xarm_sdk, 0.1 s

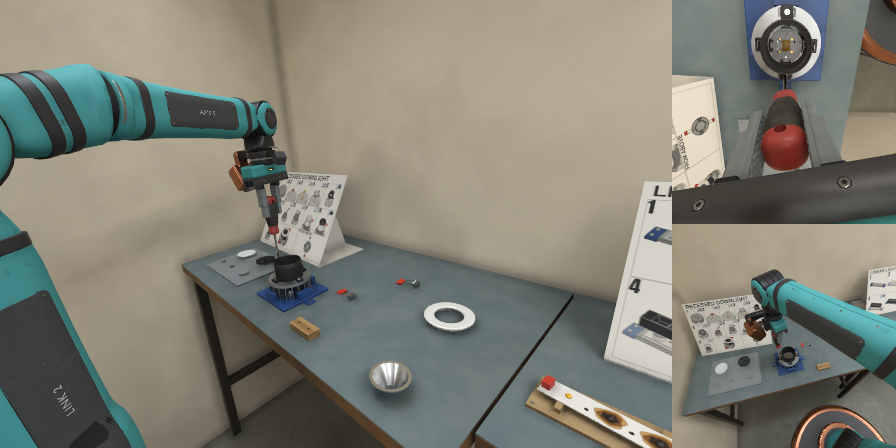R 465 282 222, 0 -2 -100, -93 -36 0, 31. Camera 175 -485 399, 51 81 -28, 83 -55 -11
arm.set_servo_cartesian([464.7, 281.8, 222.3, 179.8, -1.4, -69.1])
arm.set_gripper_position(241)

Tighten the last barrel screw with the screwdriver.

arm.set_servo_cartesian([461.7, 281.6, 220.2, 180.0, -0.8, -106.6])
arm.set_gripper_position(167)
